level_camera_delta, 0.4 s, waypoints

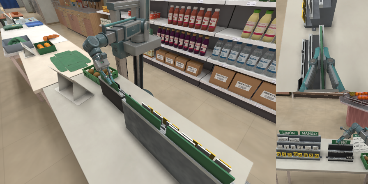R -164 408 591, 44 74 -51, -75 0 -66, 4. Camera 594, -2 64 77, 100 3 0

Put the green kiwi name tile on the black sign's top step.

R500501500500500500511
